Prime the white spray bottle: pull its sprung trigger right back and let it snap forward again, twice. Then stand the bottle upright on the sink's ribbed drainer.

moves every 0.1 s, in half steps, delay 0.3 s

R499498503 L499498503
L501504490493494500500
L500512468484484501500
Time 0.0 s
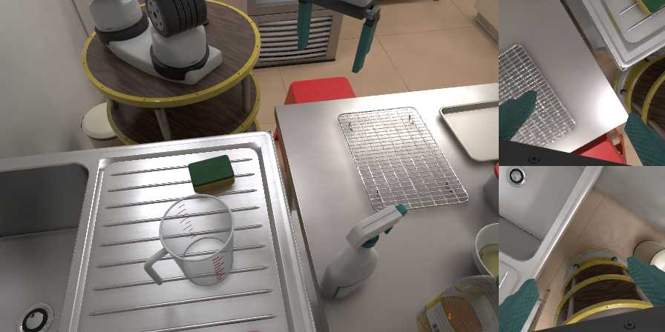C552 R363597407500600500421500562110e375521494 L540606402500600500421500562110e474519457

L502516453478478503500
L501518444473476503500
L501518444471476503500
L501518444472476502500
L502518446472476502500
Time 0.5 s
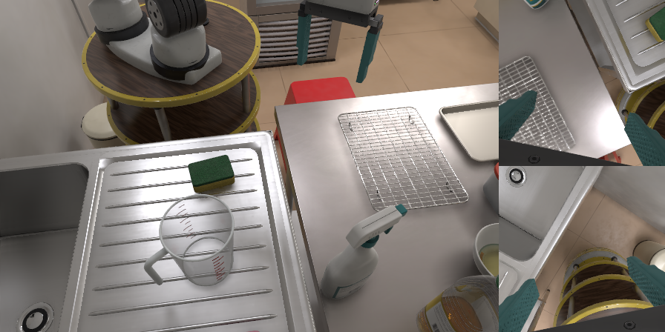C552 R363597407500600500421500562110e375522494 L540609392499599485413507549110e474520456

L502518446472476502500
L502516446472476502500
L502516446471476503500
L503516447472476505500
L503514447473476503500
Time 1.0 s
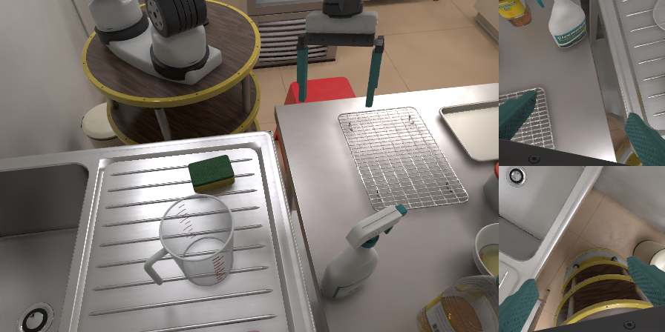C552 R363597407500600500421500562110e375522494 L541614377503593463405514527110e475520455

L504514445472476502500
L505514446472474502500
L504514449472474502500
L503514447472476502500
L504512452473478503500
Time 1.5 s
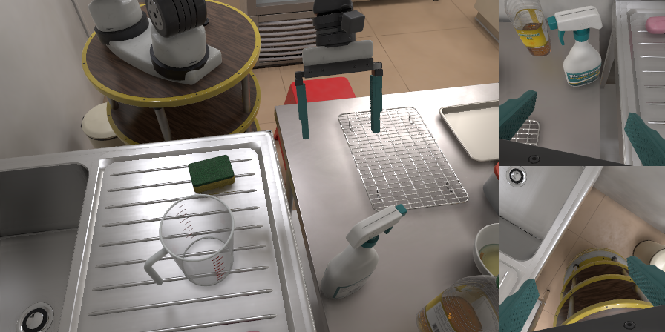C552 R363597407500600500421500562110e375522494 L542619360513579440401514497110e477521452

L504512459477480501500
L504510463479482502500
L504508463479482502500
L503508462478482503500
L504508463478480503500
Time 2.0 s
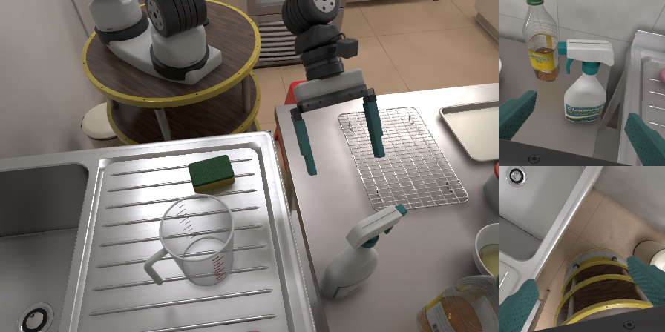C552 R363597407500600500421500562110e375522494 L543624347525565428404509475110e480523446

L508508461479480502500e494518448
L507508467481482501500e489518447
L505502482487490499500
hold
hold
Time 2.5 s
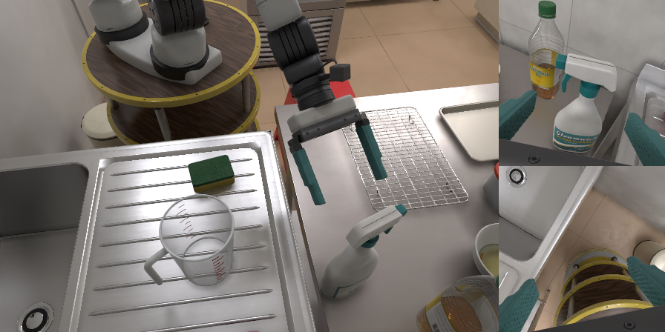C552 R363597407500600500421500562110e375522494 L544627336535553423409501459110e481527437

hold
hold
hold
L498496504
L499494506
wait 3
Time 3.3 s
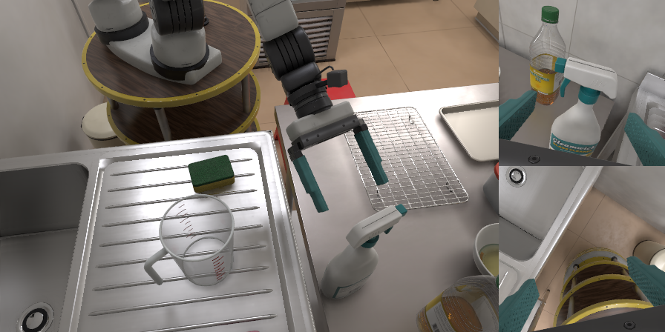C552 R363597407500600500421500562110e375522494 L544627335538550422410500456110e480528434

L507510488
L515520473e500522454
L523532458e499534433
L524536450e499542426
L525536454e499544431
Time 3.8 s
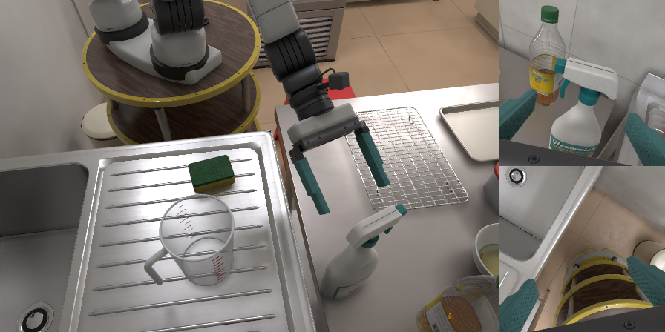C552 R363597407500600500421500562110e375522494 L545628333538550422410500456110e481529433

L522530461500500500475e496540440
L518522469e494536451
L513516477e490528461
L507508488
hold
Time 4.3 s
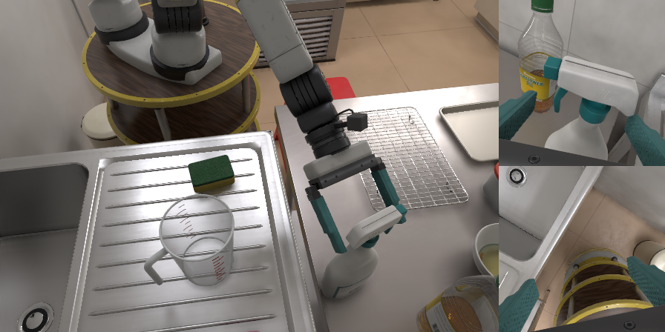C552 R363597407500600500421500562110e375521494 L552639320537550422410500457110e480541413

hold
L499496503500500500460
L499498503500500500460
L499498503500500500460
L501498504499498498490
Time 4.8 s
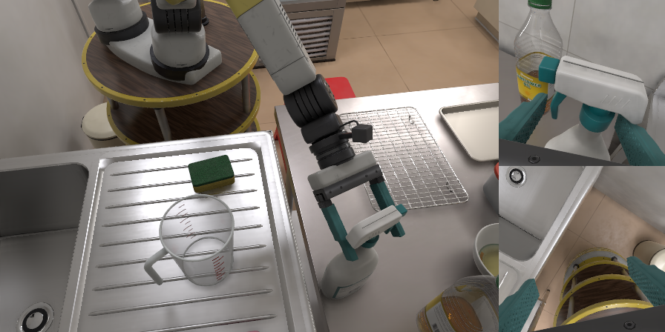C552 R363597407500600500421500562110e375521494 L553640318538550422410500456065e480543410

L501498504499498498490
L501498504500500500490
hold
hold
hold
